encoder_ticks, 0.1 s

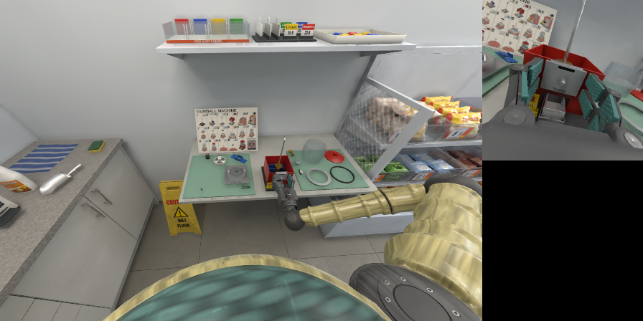R joints 66 70 62 130 -46 86 120, 611 -363 92, 98 -19 -1, -19 -98 0, 72. Torso joints 769. Base. Head -14 44. Camera 130 -21 761, 70 -17 -70, -24 -97 0
2795,2847,2755,3530,1529,3025,3408,72,769,0,0,2048,1890,2549

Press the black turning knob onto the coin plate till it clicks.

2783,2855,2740,3566,1512,3055,3397,72,769,0,0,2048,1890,2549
